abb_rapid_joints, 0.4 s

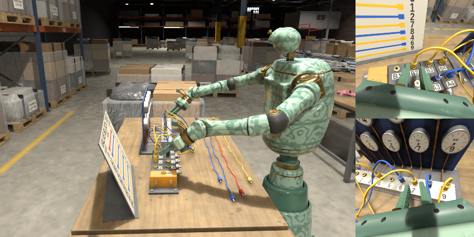R joints 64 53 -67 83 73 -37 17, 661 -312 120, 74 29 -61, 39 -92 4, 24. L joints 72 45 -78 71 73 -31 19, 705 293 116, 76 -27 -59, -35 -94 -3, 24. Torso joints 359. Base. Camera 688 1447 610, -4 -96 -28, -100 4 1
T_ROB_R: MoveAbsJ [63.9,53.1,-67.5,82.5,73.4,-37.2,17.1], vmax, fine, tool0;
T_ROB_R: g_MoveTo 24.0;
T_ROB_L: MoveAbsJ [72.2,45.2,-78.2,70.9,72.8,-30.6,19.3], vmax, fine, tool0;
T_ROB_L: g_MoveTo 24.2;
Set_torso [359.2];
Set_base [0.0,0.0,0.0];

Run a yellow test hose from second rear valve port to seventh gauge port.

T_ROB_R: MoveAbsJ [75.3,58.6,-69.6,87.7,91.7,-61.6,9.2], vmax, fine, tool0;
T_ROB_R: g_MoveTo 24.1;
T_ROB_L: MoveAbsJ [83.9,49.9,-82.7,79.2,89.2,-53.4,12.8], vmax, fine, tool0;
Set_base [-0.1,0.0,0.0];
